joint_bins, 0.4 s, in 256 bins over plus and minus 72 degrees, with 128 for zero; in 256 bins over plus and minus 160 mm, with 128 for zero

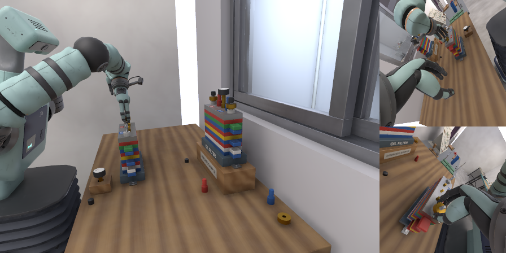R joints 140 13 -94 74 -117 151 -65, 421 70 979, 1 0 -100, -8 -100 0, 21, tips 13 22 104, 21 56 105, 5 56 105. L joints 99 127 -64 122 -63 84 117, 372 340 1041, 0 0 -100, -50 87 0, 34, tips 13 -16 104, 20 -62 105, 5 -63 105. Torso joints 135. Base. Camera 450 -800 1180, 23 93 -28, 97 -25 -5

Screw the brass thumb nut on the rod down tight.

128 128 128 126 129 129 132 74 126 112 133 129 136 130 128 137 131 128 128 128 128 128 128 128 109 128 128 128 128 128 128 128 128 128 128 128 128 128
